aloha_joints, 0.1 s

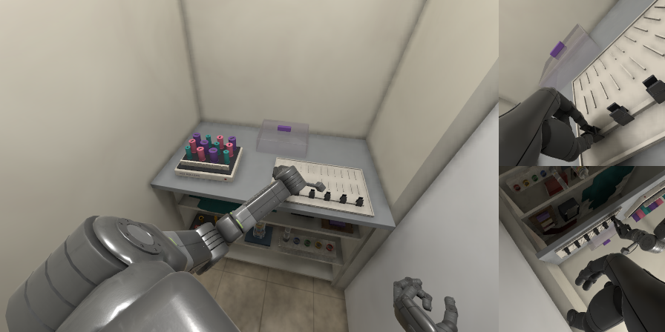R joints -11 13 -18 128 14 -38 -114, 433 -112 161, 99 -13 0, 12 90 -42, 37, tips 15 20 124, 23 73 126, 7 73 125, -10 40 66, -21 39 60. L joints 25 18 -13 82 -17 -73 42, 566 366 47, 8 24 -97, -82 -54 -20, 2, tips 15 -35 124, 16 -60 125, 7 -44 67, -10 -40 59, -21 -40 54. Torso joints 397. Base. Head 44 41. Camera 51 59 657, 55 52 -65, 69 -72 0
[0.444, 0.311, -0.222, 1.439, -0.294, -1.281, 0.735, 0.02, 0.015, -0.035, 0.124, 0.016, -0.060, 0.125, 0.007, -0.044, 0.067, -0.010, -0.040, 0.059, -0.021, -0.040, 0.054, -0.196, 0.224, -0.316, 2.236, 0.241, -0.658, -1.997, 0.39, 0.015, 0.020, 0.124, 0.023, 0.073, 0.126, 0.007, 0.073, 0.125, -0.010, 0.040, 0.066, -0.021, 0.039, 0.060, 0.397, 0.000, 0.000, 0.000, 0.764, 0.710]

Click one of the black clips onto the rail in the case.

[0.449, 0.314, -0.219, 1.452, -0.288, -1.295, 0.726, 0.00, 0.017, -0.051, 0.119, 0.019, -0.044, 0.119, 0.007, -0.044, 0.065, -0.010, -0.041, 0.057, -0.021, -0.040, 0.053, -0.196, 0.224, -0.316, 2.236, 0.241, -0.658, -1.997, 0.39, 0.015, 0.020, 0.124, 0.023, 0.074, 0.126, 0.007, 0.073, 0.125, -0.010, 0.040, 0.065, -0.022, 0.039, 0.059, 0.397, 0.000, 0.000, 0.000, 0.763, 0.710]
